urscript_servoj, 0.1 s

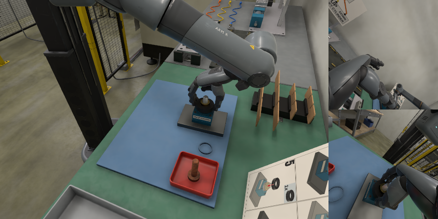R joints 65 59 -95 47 -57 96 18, 513 -375 949, 0 0 -100, -91 41 0, 49, tips 16 13 124, 26 79 125, 6 78 125, -13 42 57. L joints -29 64 -11 120 5 37 137, 425 214 1154, 4 -99 16, -100 -4 0, 96, tips 17 13 122, 29 -106 124, 6 -107 125, -18 -107 121. Torso joints 779. Base. Camera 445 -858 1379, -9 72 -69, 99 10 -3
servoj([1.1400, 1.0287, -1.6642, 0.8144, -0.9946, 1.6793, 0.3143]) # right
rq_move(126) # right
set_thumb([0.016, 0.013, 0.124]) # right
set_index([0.026, 0.079, 0.125]) # right
set_middle([0.006, 0.078, 0.125]) # right
set_ring([-0.013, 0.042, 0.057]) # right
servoj([-0.5102, 1.1163, -0.1922, 2.1021, 0.0799, 0.6535, 2.3911]) # left
rq_move(0) # left
set_thumb([0.017, 0.013, 0.122]) # left
set_index([0.029, -0.106, 0.124]) # left
set_middle([0.006, -0.107, 0.125]) # left
set_ring([-0.018, -0.107, 0.121]) # left
set_torso([0.779])
set_base([0.000, 0.000, 0.0000])

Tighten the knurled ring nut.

servoj([1.0681, 1.1392, -1.6304, 0.8963, -0.7807, 1.5254, 0.6285]) # right
rq_move(165) # right
set_thumb([0.019, 0.044, 0.117]) # right
set_index([0.026, 0.062, 0.122]) # right
set_middle([0.006, 0.063, 0.121]) # right
set_ring([-0.013, 0.041, 0.058]) # right
servoj([-0.5129, 1.1156, -0.1910, 2.1034, 0.0795, 0.6546, 2.3900]) # left
set_base([0.000, 0.000, -0.0001])
